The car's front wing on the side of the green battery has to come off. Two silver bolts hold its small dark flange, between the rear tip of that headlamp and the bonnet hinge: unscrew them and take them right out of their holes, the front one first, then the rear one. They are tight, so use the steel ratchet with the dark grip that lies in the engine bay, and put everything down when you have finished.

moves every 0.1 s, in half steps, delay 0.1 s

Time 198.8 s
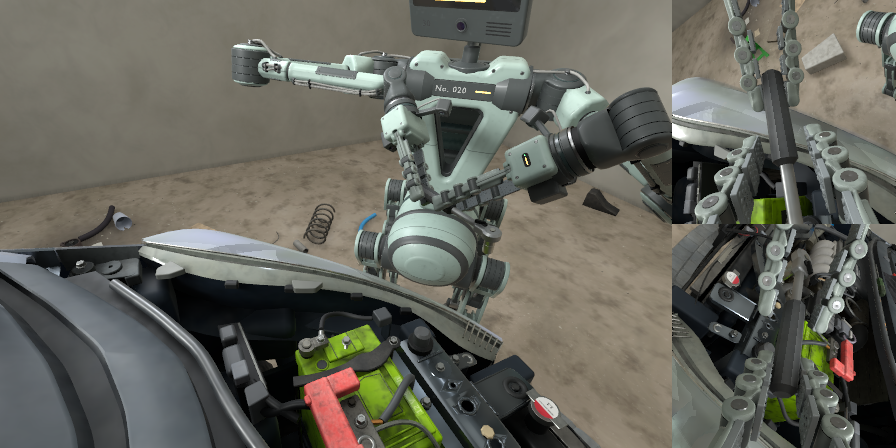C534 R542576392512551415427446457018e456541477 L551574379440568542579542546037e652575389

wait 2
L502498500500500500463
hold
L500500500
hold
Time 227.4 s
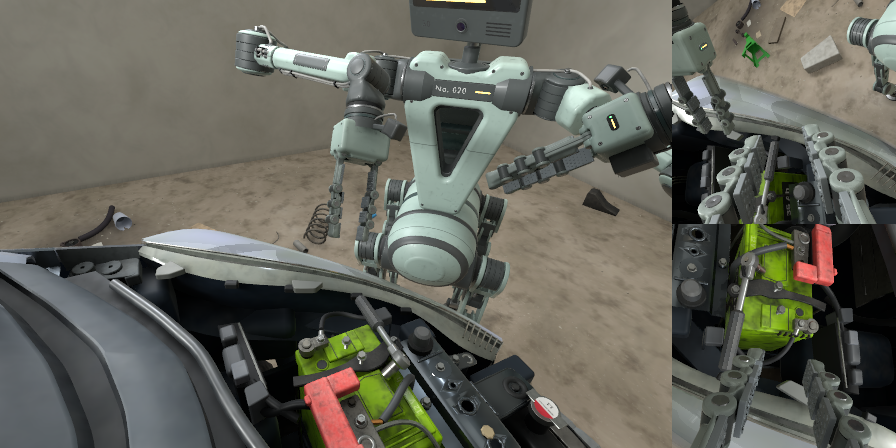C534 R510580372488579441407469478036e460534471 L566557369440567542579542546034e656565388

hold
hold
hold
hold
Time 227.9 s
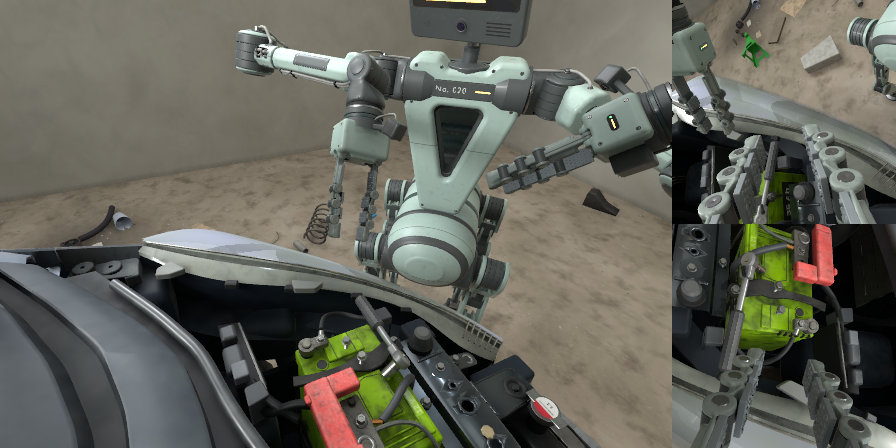C534 R510580372488579441407469478036e460534471 L566557369440567542579542546034e656565388

done
